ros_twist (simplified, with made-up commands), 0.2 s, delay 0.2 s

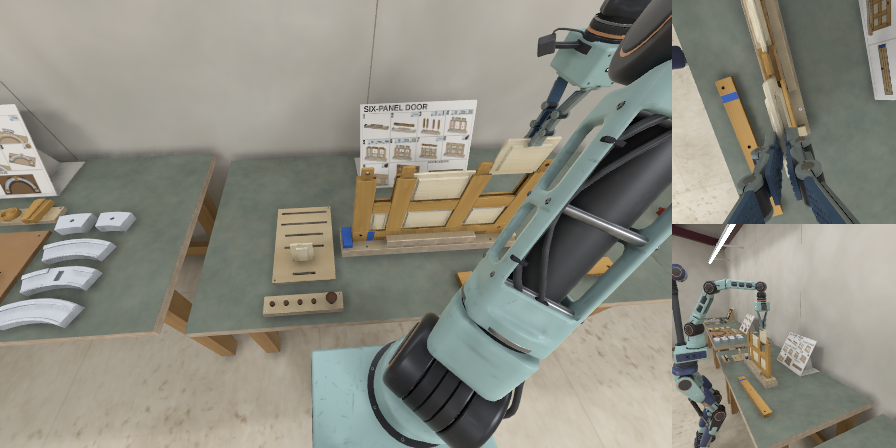R 458 -345 397, 0 0 -100, 100 -1 0, 6. Base. Camera -5 129 729, 61 -5 -79, -8 -100 0

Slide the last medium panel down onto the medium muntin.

twist: {linear: {x: 0.000, y: 0.000, z: -0.098}, angular: {x: 0.00, y: 0.00, z: 0.00}}
gripper: {position: 0.000}
cmd_vel: {linear: {x: 0.000, y: 0.000}, angular: {z: 0.00}}
